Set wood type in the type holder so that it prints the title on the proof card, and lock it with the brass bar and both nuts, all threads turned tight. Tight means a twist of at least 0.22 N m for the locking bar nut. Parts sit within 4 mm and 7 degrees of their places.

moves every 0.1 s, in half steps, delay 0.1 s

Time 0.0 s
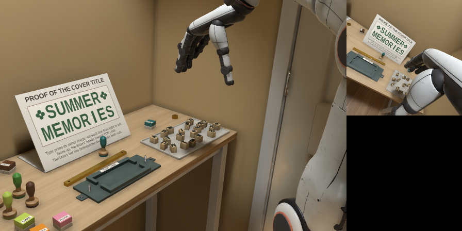C522 R523562489501600500424501565136t521485675i530648677m506649678r482650673l460647646e573519373

hold
Ri499500500m500498500
Ri497500500m500473498r500485502l500497502
Ri494500500m501437479r501441491l502469509
Ri493500499m502423446r502416458l509424494
Rm503444439r503429424l511414454
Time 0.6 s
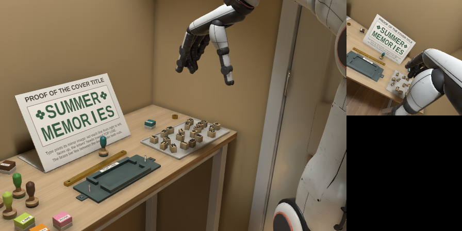C522 R523562489501600500424501565119t521485675i525648677m506601667r483608670l461627654e573519373

Rm502477456r501467434l506445432
Rm501495483r501494465l502484452
R500500500m500498491l499502479
Ri499501500m500500494r501501497l501501494
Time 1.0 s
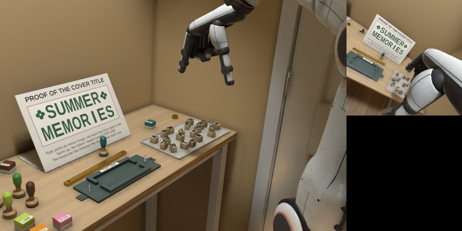C522 R523562489501600500424501565097t521484675i522643678m509562611r485556596l469554590e573519373

Rt500506501i499496500l501501495
Rt500511501i500490500
R506500510504500498500t500513501i500488500
R512500523508500493500t500513500i500489500
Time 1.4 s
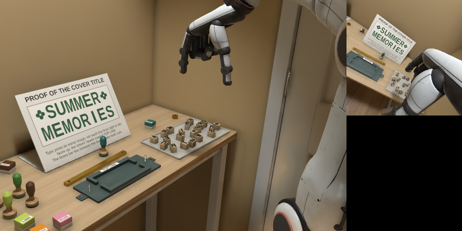C522 R523562489501600500424501565085t522493676i521635678m509562606r486557594l470555585e573519373

R523500543517500491500t500512500i500488500
R535498564524500486500t500513500i500488500
R542502575529500482500t500513500i500489500
R543508578532500481500t500512500i500488500
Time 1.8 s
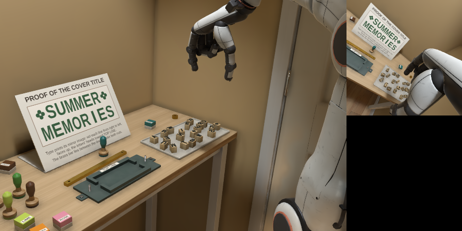C522 R531563504512598516424498565059t522511677i521619678m509562606r486557594l470555585e572518376

R537522565528500484500t500511500i500488500
R526538547521500487500t500510500i500488500
R515558527514500492500t500510500i500495500
R507572508t500509500i500494500
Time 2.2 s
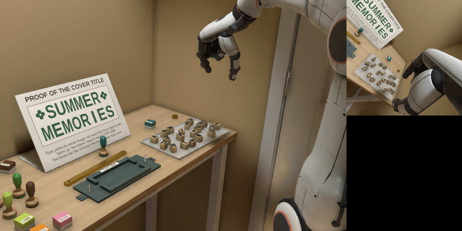C522 R538569515520593529424496564040t522522677i521606678m509562606r486557594l470555585e571518378

R503580499t500501500m500500499
R501584498t500510498i501484497m500500497r500500497l501501497
R501586498t500503500i500498500m500499500r500499500l501500500
R499584497t500507499i500494499m501500500r500500499l501500500
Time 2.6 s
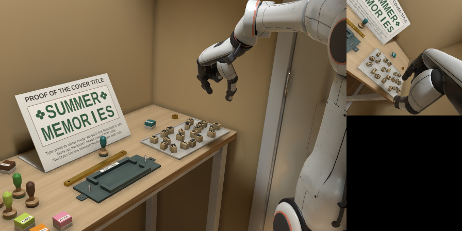C522 R538589516521593531424496564024t522533676i522595677m509562604r486557592l470556583e571518377

R501582498t501514498i501489498m500500497r500501497l500500498
R500576500t500499501i499503501m500501501r500500501l500500501
R500558500i499508501r500500502
R501536498
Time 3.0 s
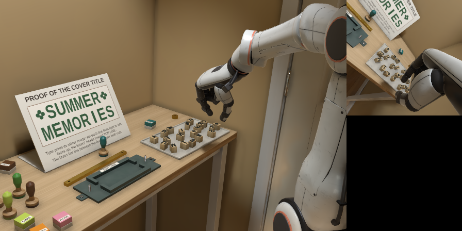C522 R538605516521593531423496564024t522535676i522597678m509562605r486557593l470555584e571518380

R501518498
Rt500499500
hold
hold
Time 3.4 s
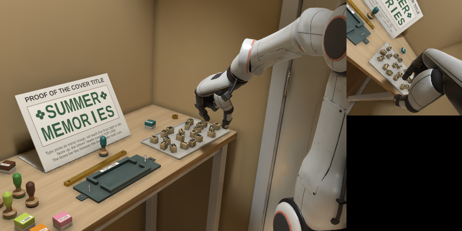C522 R538608516521593531423496564029t521532677i521601678m509562605r486557594l470555585e571518381

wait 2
B501499500
B506493500
B515483500
B524473500
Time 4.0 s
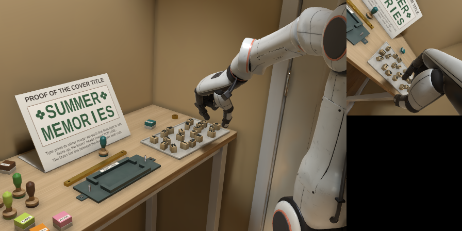C522 R538607520521592532423495564029t521532677i522601678m509562605r486557594l470555585e571518385

B531464500
B536458499
B538456499
B536459500
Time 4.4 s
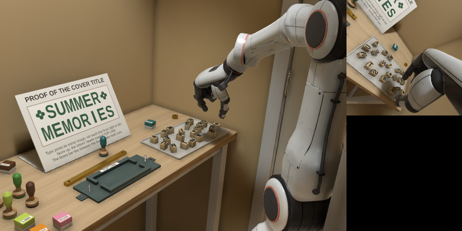C522 R538608543521593531423496564029t521532677i522601678m509562605r486557594l470555585e570518408

B532463500
B526470499
B518480500
B508491500
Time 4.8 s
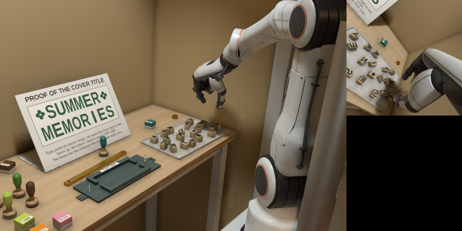C522 R538608562521593531423496564029t521532677i521601678m509562605r486557594l470555585e570518426

hold
hold
hold
hold
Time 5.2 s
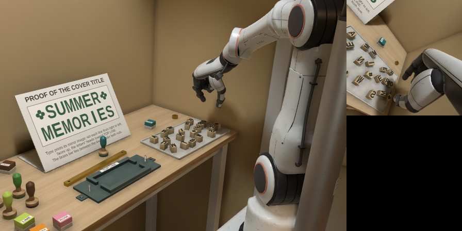C522 R538608562521593531424496564029t521532677i521601678m509562605r486557594l470555585e570518427

hold
R502498501
R508498507501500498500
R516500516504502498500
R527500529505502496500
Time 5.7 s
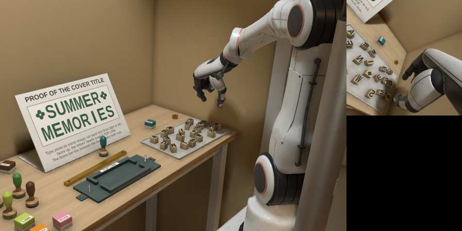C522 R539607563522592532424496564029t521532677i522601678m509562605r486557594l470555585e570518427

R536502539506502494500
R530512536505502496500
R521526524504502498500
R514544512504502498500
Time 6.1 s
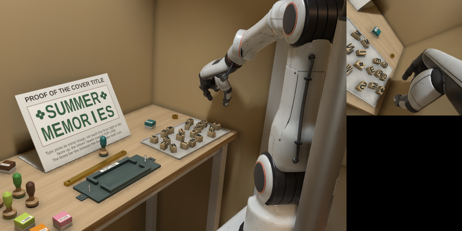C522 R546611571525591534425496566029t521532677i522601678m509562605r486557594l470555585e569518434

R505560503
R500566500
R499562497
R499546497
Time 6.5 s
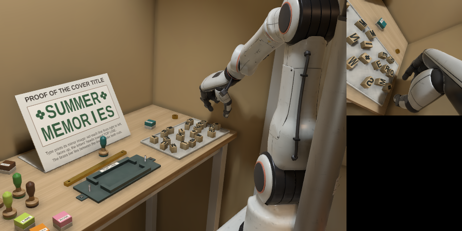C522 R547622572526590535425496566029t521532677i521601678m509562605r486557594l470555585e569518438

R501526498
R501512498
hold
hold
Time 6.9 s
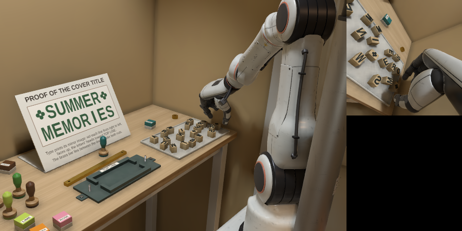C522 R547628572526590535425496566029t521532677i522601678m509562605r486557594l470555585e568518441

hold
hold
R498498499
hold
R499498497
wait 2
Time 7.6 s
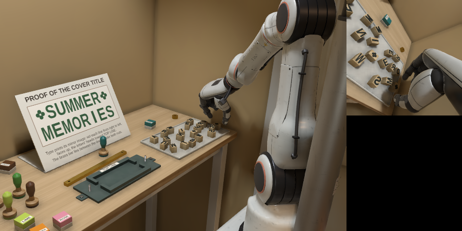C522 R547628571526590535425496566029t521532677i522601678m509562605r486557594l470555585e568518441

hold
R500500500500498500500t500506500i500496500
hold
R500504500t500506500i500496500
R500506500t500504500i500496500
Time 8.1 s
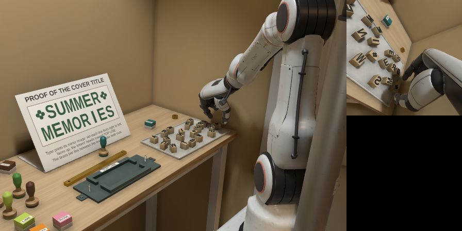C522 R547628571526590535424496565023t522536677i522599678m509562605r486557594l470555585e568518441

R500506500i500496500
R500508500i500496500
R500514500t500503499i500498499l500500499
R501518498t500507499i500495499m500500497r500500497l500501497
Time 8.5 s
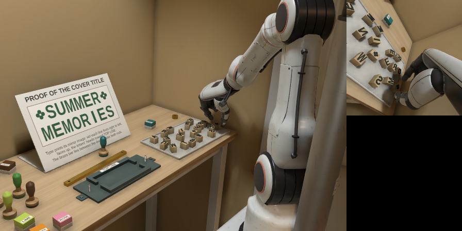C522 R547630572526590535424496565017t522540677i522594678m509562605r486557594l470555585e568518443

R501514498t500501500i499500500m500499500r500499500l501500500
R501510498t500502500i500497500m500500499r500500499l501500500
R498506499t499496501i499501501m500500502r500500502l500500502
Rt500497500
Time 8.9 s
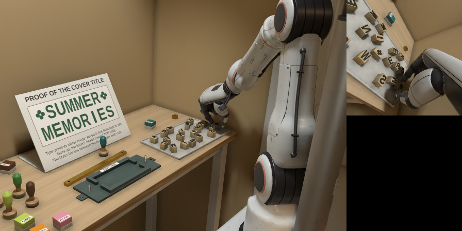C522 R547633572526590535424496565012t522543676i522592678m509562604r486557593l470555584e568518445

hold
Rt500504500i500497500
Ri501494500
Rt500505500i501494500
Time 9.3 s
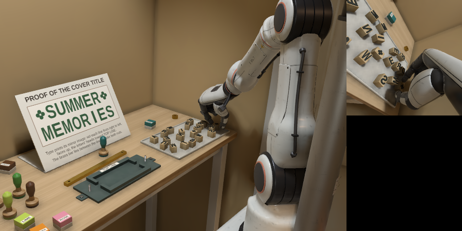C522 R547633572526590535424496565013t521543677i521592678m509562605r486557594l469556585e568518445

Rt500505500i501494500
Rt500503499i500496499l501500499
Rt500506498i500493498m500500497r500500497l501500497
Rt501510497i501490497m500499495r500500496l501501496
Rr500500496
